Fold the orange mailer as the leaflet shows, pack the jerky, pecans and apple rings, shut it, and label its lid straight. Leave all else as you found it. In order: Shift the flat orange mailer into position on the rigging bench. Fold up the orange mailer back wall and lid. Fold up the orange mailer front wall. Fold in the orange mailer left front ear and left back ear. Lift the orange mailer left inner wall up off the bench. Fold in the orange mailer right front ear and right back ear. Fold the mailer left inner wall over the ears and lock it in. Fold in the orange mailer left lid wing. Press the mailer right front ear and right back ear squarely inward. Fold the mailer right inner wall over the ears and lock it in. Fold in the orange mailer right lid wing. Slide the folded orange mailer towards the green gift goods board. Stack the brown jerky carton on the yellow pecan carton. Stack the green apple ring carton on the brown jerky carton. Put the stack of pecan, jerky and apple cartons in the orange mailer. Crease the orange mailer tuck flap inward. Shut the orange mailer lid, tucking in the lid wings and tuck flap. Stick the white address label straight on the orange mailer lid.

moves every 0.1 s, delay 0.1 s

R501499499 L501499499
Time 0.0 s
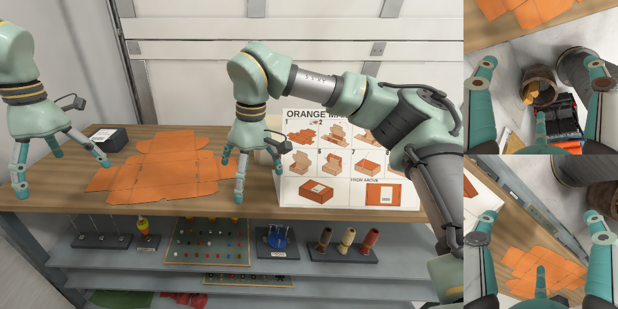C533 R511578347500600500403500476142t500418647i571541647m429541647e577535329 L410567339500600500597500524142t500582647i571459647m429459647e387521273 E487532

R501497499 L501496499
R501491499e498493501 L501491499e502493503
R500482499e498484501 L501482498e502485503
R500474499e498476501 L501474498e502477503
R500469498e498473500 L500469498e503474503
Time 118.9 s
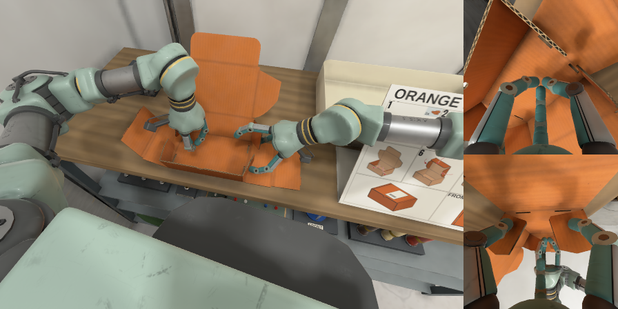C556 R515616334429567521443462427099t500442647i550529647m450529647e615558286 L473620341500600500415500553006t500511647i510495647m491495647e405571327 E519555

R488499501e491499508 L491504501
R489500501e491504507 L491506501
R493499500 L494510500
R497499499 L497514499500499500500
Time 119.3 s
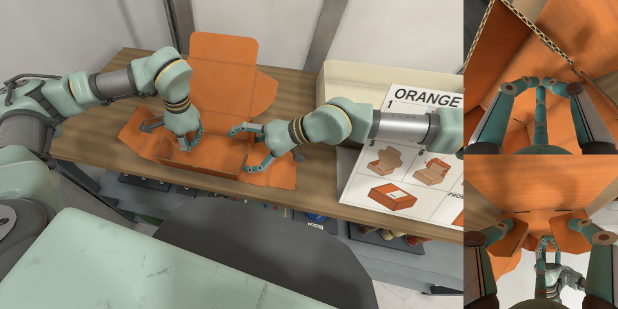C556 R511616335429567521443462427100t500442647i550529647m450529647e612558289 L470623341500600500415500553006t500511647i510495647m491495647e402572325 E519555

L499515499
L500513499
L501511499
L501511498
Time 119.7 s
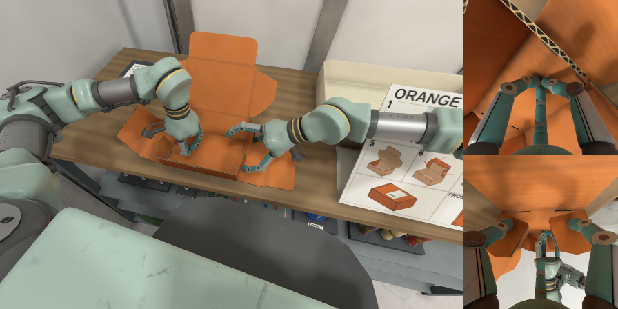C556 R511616335429567521443462427100t500442646i550529647m450529647e612558289 L469627342500600500415500552005t500511647i510495647m491495647e402574324 E519555

L501512499
L500512499
Li500499500m499499500
hold
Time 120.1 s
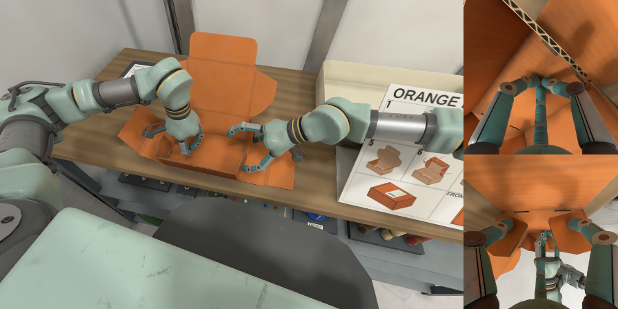C556 R511616335429567521443462427100t500442646i550529647m450529647e612558290 L469627343500600501414499552006t500510646i510494646m491494646e402575325 E519555

hold
Lm499500501
Lm500501500
Lt500496498i495503497m505504497
R500499501 Lt500492496i490506494m510506494
Lt500490495i488508492m512507492
Lt500489494i486509490m514509490
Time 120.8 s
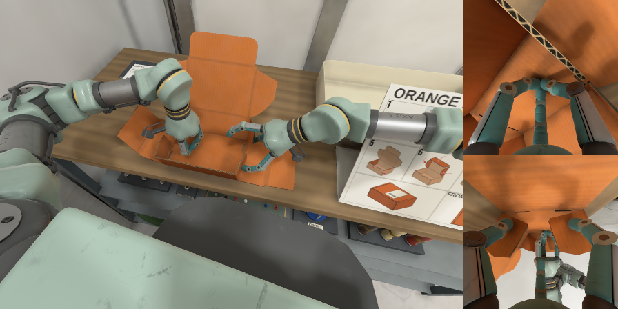C556 R511616335429567521443462427100t500442646i550529647m450529647e612558290 L469628343499600501414499552000t500507644i506496644m494496644e402575324 E519555

Lt500486492i482511487m518511487
Lt500485491i480512485m520512485
Lt500484491i479512484m521512484
R497499500500499499500
R492499501500497499500 Lm521512484
R486499502500496499500
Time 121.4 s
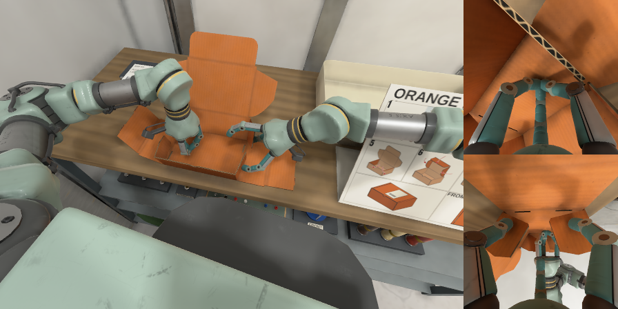C556 R511616335429567521443463427100t500442646i551529647m450529647e612558290 L469628343499600501414499552000t500506643i506497643m495497643e402575324 E519555

R484499503500496499500
R483500503500497499500
R484500503500498499500 Lm520512484
R484500503
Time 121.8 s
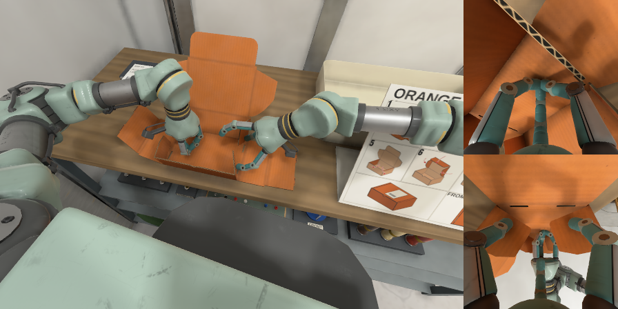C556 R505616337429568517446463424100t500441646i551529647m450529647e606558294 L469628343499600501414499552000t500506643i505497643m495497643e402575324 E519555

R484499503500500499500i499501500 Li480511485
R485499503t500501501 Lm520512485
R485500503i498501500
R488500502t500501500
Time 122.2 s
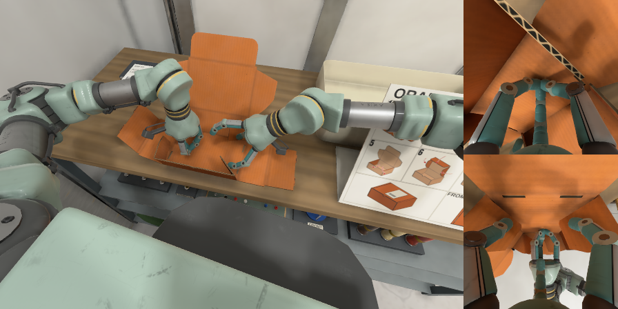C556 R500616338430569517446464424100t500442647i551529647m450529647e601557297 L469628343499600501414499552000t500506643i505497643m495497643e402575324 E519555

R493500501500500500500
hold
hold
hold
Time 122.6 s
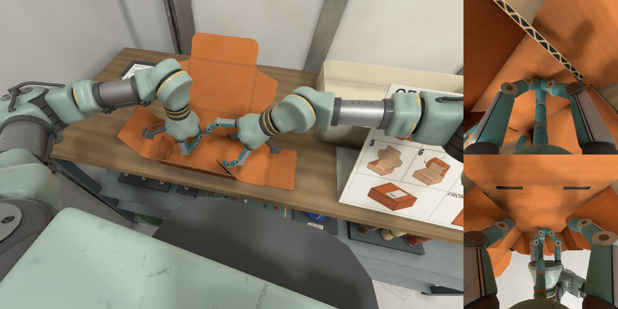C556 R497617339430570517446464424098t500443647i549529647m450529647e599557299 L469628343499600501414499552000t500506643i505497643m495497643e402575324 E519555

Rt500499500
Ri500501500
hold
Rt500498500i501501500
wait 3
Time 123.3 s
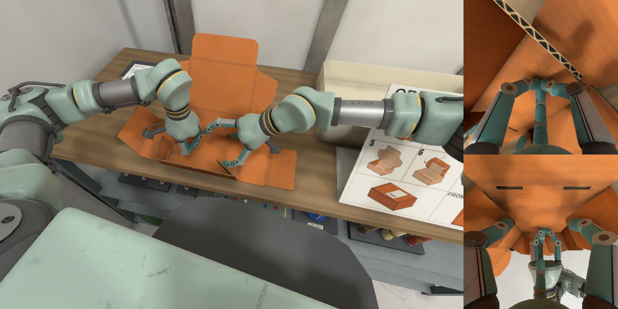C556 R497617339430569517446464424099t500442647i549529647m450529647e599557299 L469628343499600501414499552000t500506643i506497643m495497643e402575324 E519555

hold
Ri502501499
R505499498
R513498496500500501500
R521498494500500502500
R524498493501500502500i501501500
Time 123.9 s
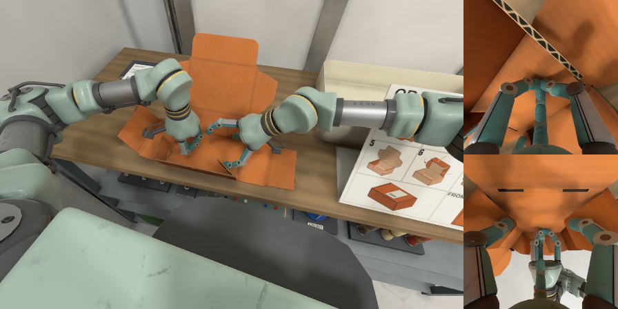C556 R499616338430569517446464424100t500442647i550529646m450529647e603558296 L469628343500600501414499552000t500506643i505497643m495497643e402575324 E519555

R525498493501500503500
R526497493501500505500
R528498492501500506500 Lt500485492
R528498492501500506500i499499501 Li481511486
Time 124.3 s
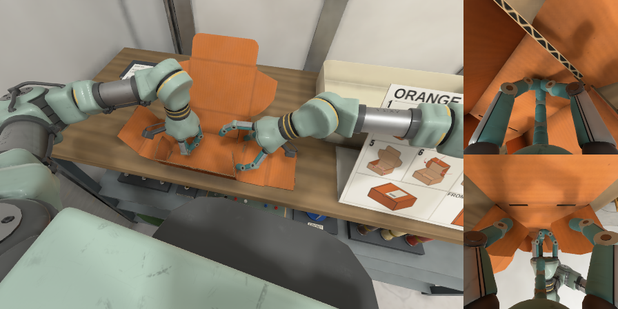C556 R507616336427566518447463424101t500441647i551530646m450529647e609560291 L469628343499600501414499552000t500506643i506497643m495497643e402575324 E519555

R523498494501500504500t500501500
R513499496 Lm519511486
hold
Lt500486492m518511486
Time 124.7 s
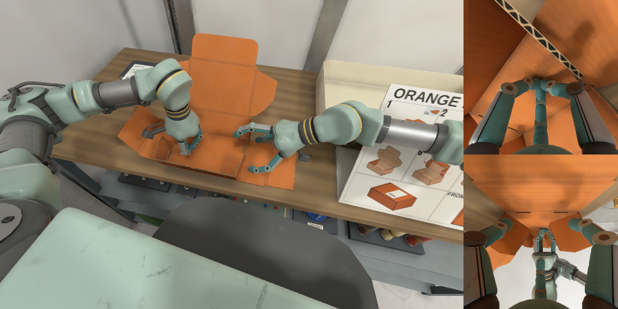C556 R516615334424562519449461423100t500442647i550529647m450529647e617563284 L469628343499600501414499552000t500506643i506497643m495497643e402575324 E519555

Li482510487m518510487
Lt500486493
R499499500t500491500i508505500m492505500 Lt500487493
R498500500t500486500i515509500m485509500
R497500500t500478500i521512499m479512499 Li483510488m517510488
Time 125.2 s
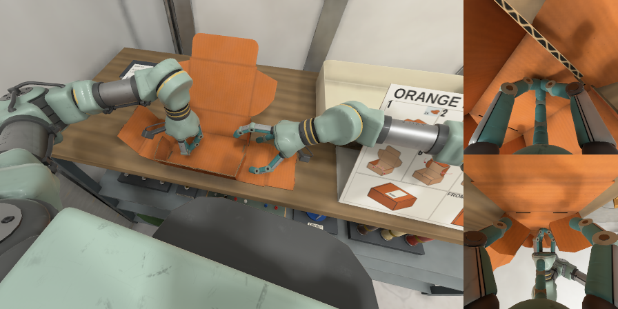C556 R516616334424562518450461423109t500437647i554531647m446531647e617563284 L469628343499600501414499552000t500506643i506497643m495497643e402575324 E519555

R497501500t500477495i522513493m478513493
R497500500t500473488i522513487m478513487
R497501500t500476484i523513484m477513484
R496500500t500481486
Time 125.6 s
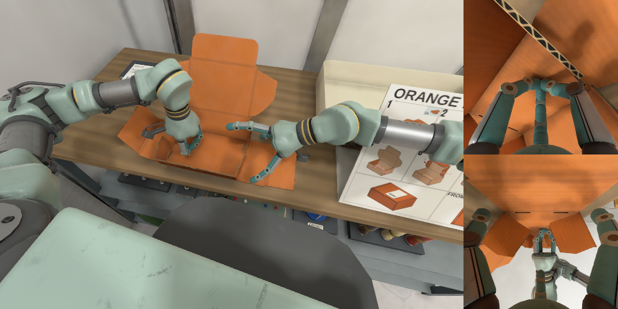C556 R514616334424562518450461423142t500406639i581547639m419547639e616564285 L469628343499600501414499552000t500506643i506497643m495497643e402575324 E519555

R496501500t500489491e496498504
R497500500t500496496m497502497
R497500500500500499500
R496500500
